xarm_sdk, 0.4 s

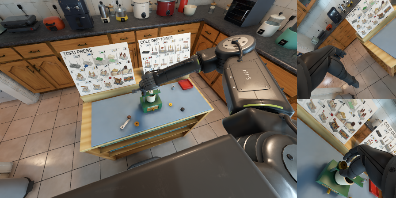R 515 -109 975, -1 0 -100, 100 0 -1, 29, tips 13 18 104, 20 60 106, 6 60 105, -8 34 55, -18 33 50. L 325 488 1186, 0 0 -100, -100 0 0, 81, tips 13 10 103, 18 -89 104, 3 -89 105, -11 -90 102, -24 -88 86. Base. Head -17 54. Camera 121 -21 1464, 56 -17 -81, -29 -96 0
right.set_servo_cartesian([514.6, -109.3, 974.8, -179.2, -0.2, 90.2])
right.set_gripper_position(309)
right.move_thumb(12.6, 18.1, 104.1)
right.move_index(20.0, 60.2, 105.5)
right.move_middle(5.6, 59.9, 105.2)
right.move_ring(-8.5, 33.6, 55.4)
right.move_little(-18.2, 32.7, 49.7)
left.set_servo_cartesian([325.2, 488.0, 1186.3, 179.9, 0.0, -90.0])
left.set_gripper_position(850)
left.move_thumb(12.6, 10.3, 103.3)
left.move_index(17.8, -89.0, 104.3)
left.move_middle(3.4, -89.5, 105.3)
left.move_ring(-10.6, -90.1, 102.1)
left.move_little(-23.7, -87.8, 85.8)
base.move(0.0, 0.0, 0.0)
head.move(-17.1, 54.4)

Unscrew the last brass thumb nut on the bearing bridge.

right.set_servo_cartesian([516.1, -106.9, 973.9, -179.7, -0.1, 43.2])
right.set_gripper_position(307)
right.move_thumb(12.8, 18.5, 104.2)
right.move_index(20.4, 60.4, 105.5)
right.move_little(-18.0, 32.8, 49.8)
left.set_servo_cartesian([325.6, 489.1, 1185.7, 179.9, -0.1, -90.0])
